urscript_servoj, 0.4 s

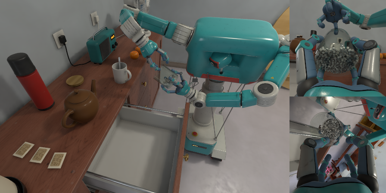R joints 117 111 -97 116 -33 80 128, 344 -330 368, -9 63 -77, 26 76 60, 55, tips 0 -35 123, 34 0 123, 0 34 123, -34 0 124. L joints 80 -4 -95 72 -101 -52 -50, 326 -292 274, 0 -86 52, -66 39 65, 81, tips 0 47 123, 50 0 123, 0 -48 123, -46 0 123. Torso joints 251. Camera 1022 -207 770, -71 -22 -67, -28 96 -2
servoj([2.0407, 1.9313, -1.7008, 2.0250, -0.5711, 1.4022, 2.2410]) # right
rq_move(143) # right
set_thumb([0.000, -0.035, 0.123]) # right
set_index([0.034, 0.000, 0.123]) # right
set_middle([0.000, 0.034, 0.123]) # right
set_ring([-0.034, 0.000, 0.124]) # right
servoj([1.3909, -0.0704, -1.6543, 1.2548, -1.7589, -0.9058, -0.8657]) # left
rq_move(91) # left
set_thumb([0.000, 0.047, 0.123]) # left
set_index([0.050, 0.000, 0.123]) # left
set_middle([0.000, -0.048, 0.123]) # left
set_ring([-0.046, 0.000, 0.123]) # left
set_torso([0.251])

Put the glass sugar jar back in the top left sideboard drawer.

servoj([2.0212, 1.9285, -1.7089, 2.0626, -0.5824, 1.3547, 2.2419]) # right
rq_move(146) # right
set_thumb([0.000, -0.034, 0.123]) # right
set_index([0.033, 0.000, 0.123]) # right
set_middle([0.000, 0.032, 0.123]) # right
set_ring([-0.032, 0.000, 0.124]) # right
servoj([1.3917, -0.0702, -1.6534, 1.2557, -1.7582, -0.9052, -0.8664]) # left
rq_move(120) # left
set_thumb([0.000, 0.017, 0.115]) # left
set_index([0.007, 0.000, 0.110]) # left
set_middle([0.000, -0.005, 0.109]) # left
set_ring([-0.004, 0.000, 0.108]) # left
